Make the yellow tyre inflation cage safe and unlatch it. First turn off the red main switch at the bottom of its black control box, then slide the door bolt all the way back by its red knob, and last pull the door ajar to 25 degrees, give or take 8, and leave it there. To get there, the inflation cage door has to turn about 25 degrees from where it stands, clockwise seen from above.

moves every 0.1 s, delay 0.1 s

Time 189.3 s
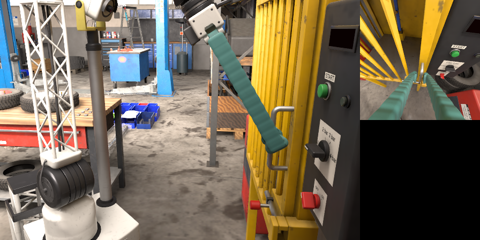C518 R551560411552585494489500401025e396452496

hold
hold
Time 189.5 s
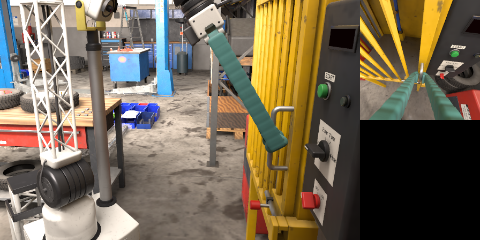C518 R551560411552585494489500401012e396452496

R500500502
hold
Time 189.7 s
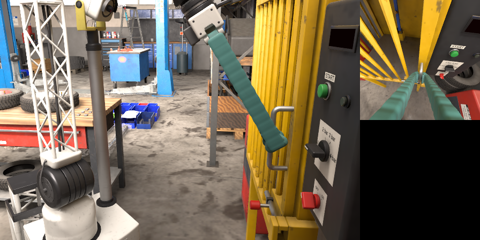C518 R551560411553585494489500401011e396452496

hold
R497500503
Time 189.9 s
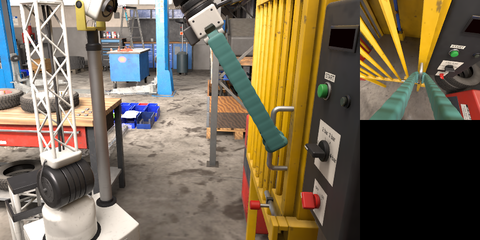C518 R551560411553585494489500401011e396452496

R492500504
R483500505
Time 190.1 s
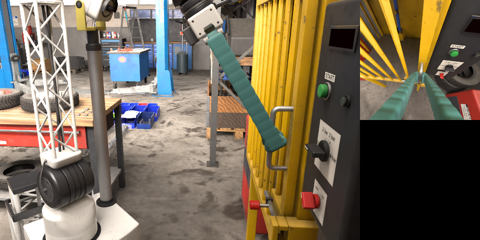C518 R550560411553585494489500401011e395452496

R474500507501501500500
R464500510
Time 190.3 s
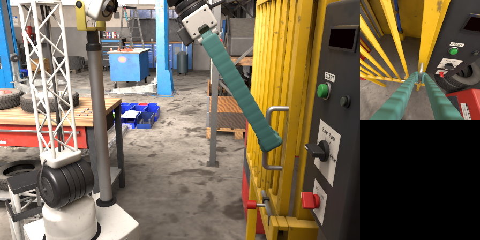C518 R547560411553585494489500401011e393452498

R458500512500501501500
R455500514500501501500
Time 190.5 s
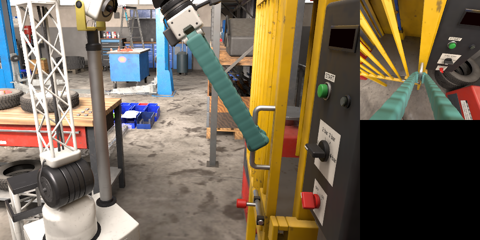C518 R539560413553584494488500401011e389452502

R455500515500502501500
R455500516
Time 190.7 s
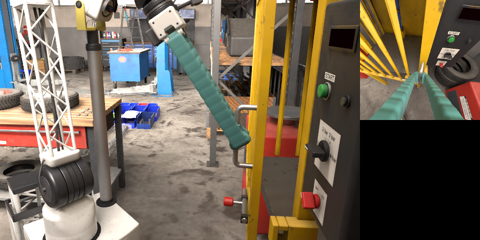C518 R530560415554584493487500401011e382453509

R455500518500501501500
R456500519501501501500
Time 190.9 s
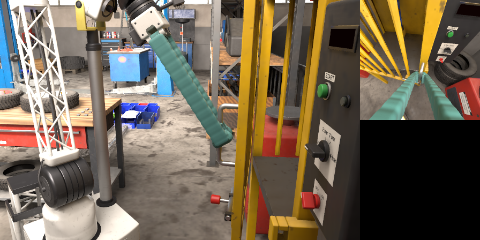C518 R520560419553584492486500401011e376454516

R457500520501501502500
R458500522500501502500
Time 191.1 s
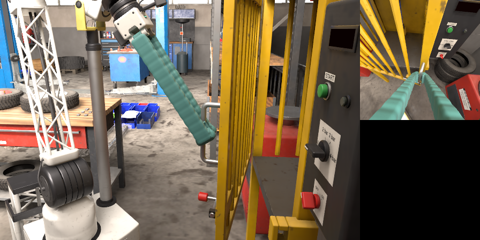C518 R511560422554584492484500401011e370456524

R458500523500502501500
R459500524
